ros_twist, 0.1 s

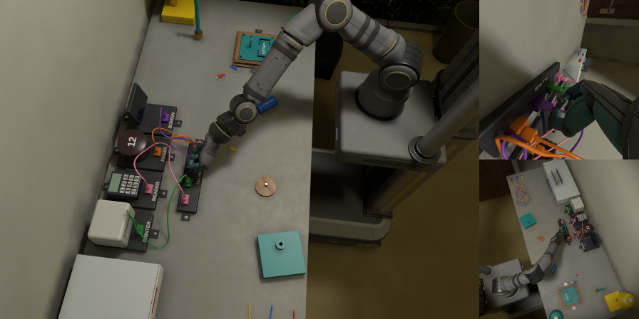R 595 276 57, 77 0 -64, 0 100 0, 0, tips 15 32 90, 17 44 92, 5 36 61. Base. Camera 439 741 1047, 1 -44 -90, -99 -11 4

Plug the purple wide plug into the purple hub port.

twist: {linear: {x: 0.003, y: -0.001, z: -0.011}, angular: {x: 0.00, y: 0.00, z: 0.00}}
gripper: {position: 0.000}
thumb: {thumb_x: 0.000, thumb_y: 0.000, thumb_z: 0.000}
index: {index_x: 0.000, index_y: 0.000, index_z: 0.000}
middle: {middle_x: 0.000, middle_y: 0.001, middle_z: -0.021}
cmd_vel: {linear: {x: 0.000, y: 0.000}, angular: {z: 0.00}}
